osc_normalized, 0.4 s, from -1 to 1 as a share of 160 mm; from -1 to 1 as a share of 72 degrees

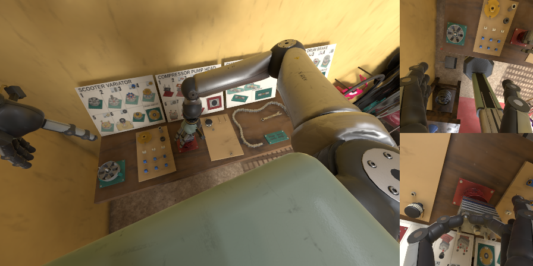R 494 -135 132, 13 2 -99, -29 96 -2, 7, tips 0 -14 129, 23 84 142, 0 11 130, -23 84 142. L 415 250 422, 0 0 -100, 0 -100 0, 126, tips 0 76 145, 23 -74 147, 0 -74 147, -23 -74 147. Base. Head -23 57. Camera 120 -27 739, 50 -21 -84, -39 -92 0

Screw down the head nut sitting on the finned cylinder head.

[0.006, -0.005, 0.007, 0.056, 0.011, -0.416, 0.90, 0.000, -0.043, 0.017, 0.000, 0.031, -0.015, 0.000, 0.050, 0.022, 0.000, 0.005, 0.000, 0.000, -0.002, 0.000, 0.000, 0.000, 0.000, -1.00, 0.000, 0.000, 0.000, 0.000, 0.000, 0.000, 0.000, 0.000, 0.000, 0.000, 0.000, 0.000, 0.000, 0.000, 0.000, 0.000, 0.000]
